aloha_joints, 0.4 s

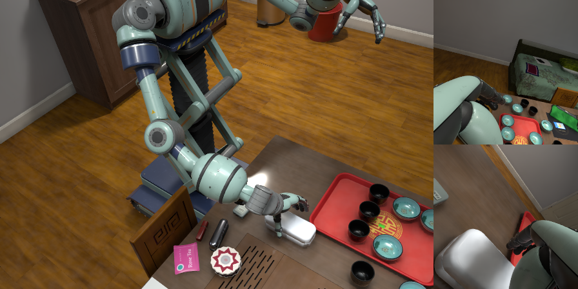R joints 37 29 -35 54 83 -63 -104, 609 -263 57, 30 0 -95, 0 100 0, 96, tips 15 -12 123, 21 106 124, 4 106 126, -13 107 122. L joints 46 26 -16 118 44 -91 75, 584 126 490, 18 -72 -67, -96 -29 5, 96, tips 15 12 123, 21 -106 124, 4 -106 125, -13 -107 122. Torso joints 395. Camera 901 -897 1090, -47 53 -71, 80 60 -8
[0.796, 0.456, -0.287, 2.062, 0.769, -1.593, 1.307, 1.00, 0.015, 0.012, 0.123, 0.021, -0.106, 0.124, 0.004, -0.106, 0.125, -0.013, -0.107, 0.122, 0.650, 0.510, -0.611, 0.935, 1.441, -1.093, -1.807, 1.00, 0.015, -0.012, 0.123, 0.021, 0.106, 0.124, 0.004, 0.106, 0.126, -0.013, 0.107, 0.122, 0.395]

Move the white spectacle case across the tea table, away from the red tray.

[0.796, 0.456, -0.287, 2.062, 0.769, -1.593, 1.307, 1.00, 0.015, 0.012, 0.123, 0.021, -0.106, 0.124, 0.004, -0.106, 0.125, -0.013, -0.107, 0.122, 0.662, 0.454, -0.601, 0.795, 1.453, -1.066, -1.918, 1.00, 0.015, -0.012, 0.122, 0.021, 0.106, 0.124, 0.004, 0.106, 0.125, -0.013, 0.106, 0.121, 0.395]
